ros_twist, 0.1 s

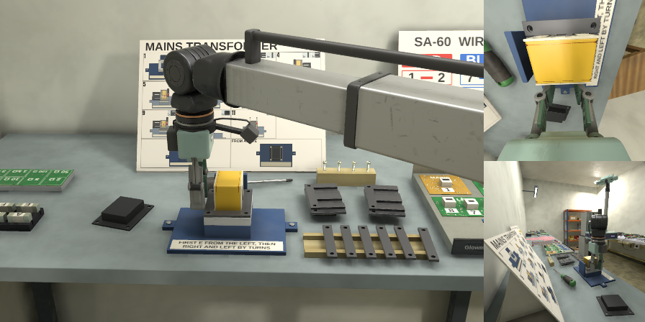R 694 -533 67, 0 0 -100, 0 100 0, 35. Base. Camera 566 285 505, 6 -91 -41, -100 -6 -2

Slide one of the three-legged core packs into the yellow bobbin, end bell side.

twist: {linear: {x: 0.006, y: 0.002, z: 0.050}, angular: {x: 0.00, y: 0.00, z: 0.00}}
gripper: {position: 0.035}
cmd_vel: {linear: {x: 0.000, y: 0.000}, angular: {z: 0.00}}
